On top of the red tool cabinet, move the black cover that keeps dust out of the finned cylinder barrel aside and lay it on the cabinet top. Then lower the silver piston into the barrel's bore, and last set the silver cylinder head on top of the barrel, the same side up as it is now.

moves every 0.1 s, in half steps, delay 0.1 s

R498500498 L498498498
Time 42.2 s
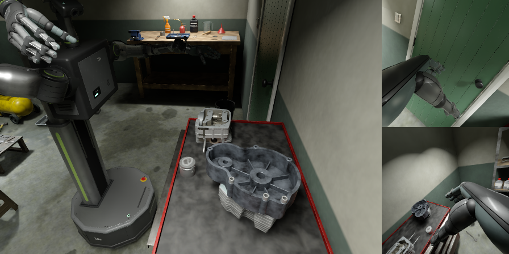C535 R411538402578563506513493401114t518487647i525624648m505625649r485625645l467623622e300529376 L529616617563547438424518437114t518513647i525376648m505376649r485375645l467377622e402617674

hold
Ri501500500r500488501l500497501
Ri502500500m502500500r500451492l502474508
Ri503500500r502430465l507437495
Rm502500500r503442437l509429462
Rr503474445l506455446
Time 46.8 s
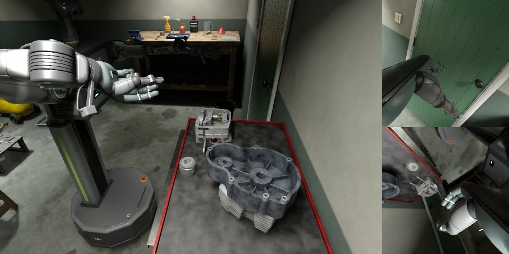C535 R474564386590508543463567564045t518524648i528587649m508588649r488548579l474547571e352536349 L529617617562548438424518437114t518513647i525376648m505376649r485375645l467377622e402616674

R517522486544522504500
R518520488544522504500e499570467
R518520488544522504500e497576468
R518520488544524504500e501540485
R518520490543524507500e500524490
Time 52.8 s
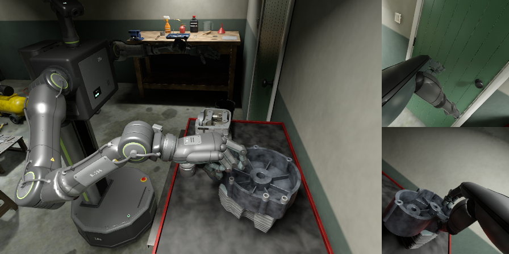C535 R522609351557582500582443508045t518524648i528587649m508588649r488548579l474547571e396621346 L529617617562548438424518437114t518513647i525376648m505376649r485375645l467377622e402616674

R498544500
R496534501
R496522501
hold
hold
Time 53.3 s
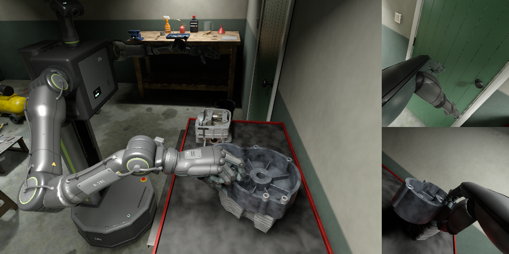C535 R522619351557582500582443508045t518524648i528587649m508588649r488548579l474547571e394626348 L529617617562548438424518437114t518513647i525376648m505376649r485375645l467377622e402616674

R498500500t500503500i500498500m500499500
Rt500506500i500495500m500495500
hold
Rt500505500i500495500m500495500
Rt500505500i500495500m500495500
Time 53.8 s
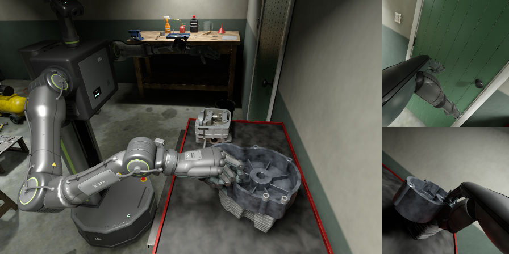C535 R522619351557582500582443508035t518530648i528583649m508583649r488548579l474547571e394627348 L529617617563548438424518437114t518513647i525376648m505376649r485375645l467377622e402616674

Ri500495500m500495500
Rt500505500i500495500m500495500
Rt500505500i500495500m500495500
Rt500505500i500495500m500495500
Rt500505500i500495500m500495500
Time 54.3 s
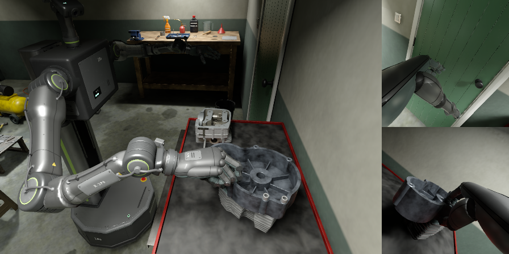C535 R522619351557582500582443508020t518537648i528575649m508575649r488548579l474547571e394627348 L529617617563548438424518437114t518513647i525376648m505376649r485375645l467377622e402616674

Rt499505500i500495500m500495500
Rt499505500i500495500m500495500
Rt500500499i500494500m500495500
Rt500503499i500499499m500499499
Rt501516495i499493497m499494497r500500498l501500498
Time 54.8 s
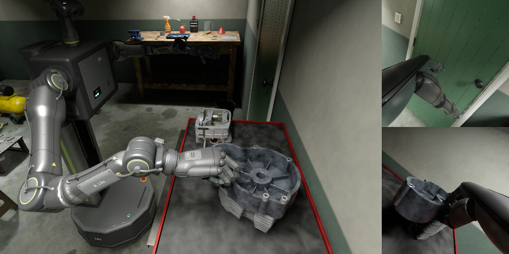C535 R522619351557582500582443508012t518540648i529569650m508570650r488548579l474547571e394627348 L529617617563548438424518437114t518513647i525376648m505376649r485375645l467377622e402616674

Rt503529490i497488495m499489494r500500496l501500497
Rt504536484i497485494m499484492
Rt504534485r500500496l501501497
Rr500500497l501501497
Rm498484492r500500497l501501497
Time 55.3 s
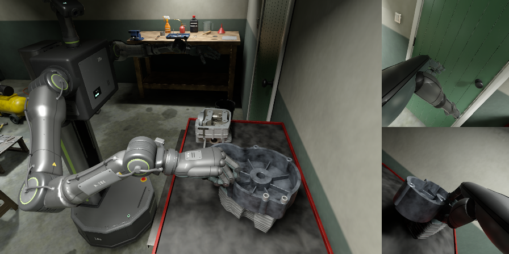C535 R522620351557582500582444508006t517544648i528566648m508569649r488548574l475547567e394627348 L529617617563548438424518437114t518513647i525376648m505376649r485375645l467377622e402616674

Rr500501497l500500497
hold
Rr500501497l500500497
R496492499503500493500
R496488499510500490500t505533485m500483491r500501497l500501498
R495480497516500482500
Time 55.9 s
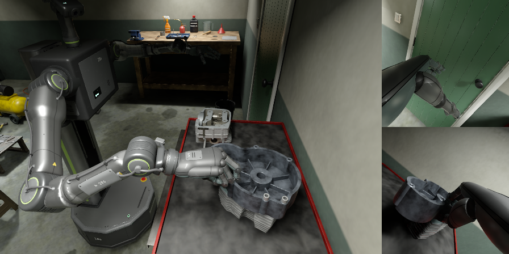C535 R522620351557583500582444508006t517544648i528566648m506569649r489549569l475548562e394627348 L529617617562548438424518437114t518513647i525376648m505376649r485375645l467377622e402616674

R495472495525500474500
R493458495528500471500t506533485r499502499l500501499
R491446498528500471500
R496440509523504476500t512535485r499502499
R502436526515510484500
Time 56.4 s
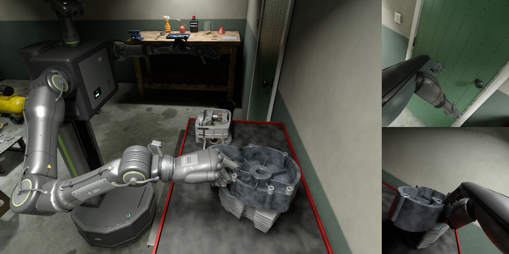C535 R523615350566574512575433498008t510542647i528566648m509570650r488551567l474549561e390626346 L529616616562548438424518437114t518513647i525376648m505376649r485375645l467377622e401616674

R510438543506518490500t517535485i497488495m497481490 L497498503
R517448556503524493500
R521458565501528496500t519535485
R522470569501532496500
R526472578501538496500
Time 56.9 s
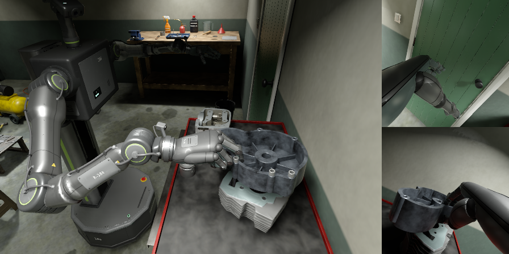C535 R526606358570571507571431486008t510542647i528566648m505569650r488552567l474549560e395627348 L529616617563548438424518437114t518513647i525376648m505376649r485375645l467377622e402616674

R530472587501544496500t517536484i497484494m501484491
R535468597501546496500
R535468601501548496500
R536468603499548496500t511536484i497482493m500488492
R534470601497548497500
